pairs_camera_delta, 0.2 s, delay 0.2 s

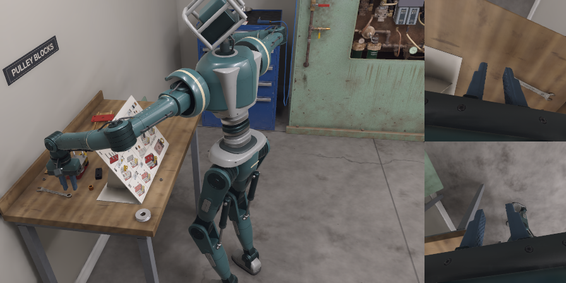R 90 -388 2208, 4 83 56, 98 7 -17, 33. L -546 173 1467, 3 83 56, -100 1 5, 26. Base. Camera 1042, -4 -83 -56

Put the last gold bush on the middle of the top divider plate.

R: position x=+0 y=+0 z=+0 | L: position x=+0 y=+0 z=+0 | base forward=-1 left=-5 turn_left=+11.4
